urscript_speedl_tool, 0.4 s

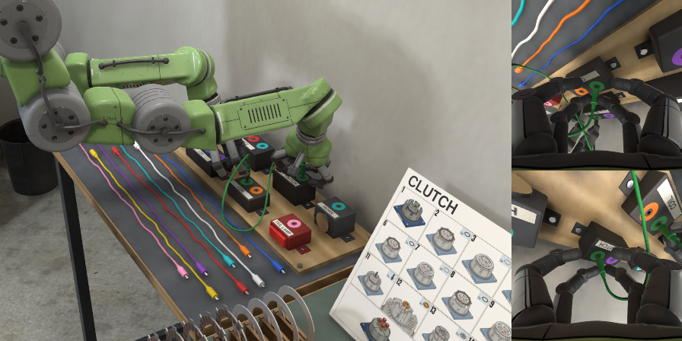R 107 818 1331, -4 89 45, -91 -22 35, 36, tips 18 -26 131, 18 26 130, -18 19 146, -18 -3 142. L -34 834 1362, 38 91 -15, 9 12 99, 36, tips 18 26 131, 18 -26 130, -18 -14 146, -18 7 143. Base. Camera 904, 0 52 85, 100 -1 0

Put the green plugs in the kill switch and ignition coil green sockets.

speedl(in_tool([0.006, -0.003, 0.012, 0.00, 0.00, 0.00]), a=5) # right
rq_move(182) # right
set_thumb([0.000, 0.000, 0.000]) # right
set_index([0.000, 0.000, 0.000]) # right
set_middle([0.000, 0.000, 0.000]) # right
set_ring([0.000, 0.000, 0.000]) # right
speedl(in_tool([0.007, 0.001, 0.013, 0.00, 0.00, 0.00]), a=5) # left
rq_move(181) # left
set_thumb([0.000, 0.000, 0.000]) # left
set_index([0.000, 0.000, 0.000]) # left
set_middle([0.000, 0.000, 0.000]) # left
set_ring([0.000, 0.000, 0.000]) # left
set_base([0.000, 0.000, 0.000])
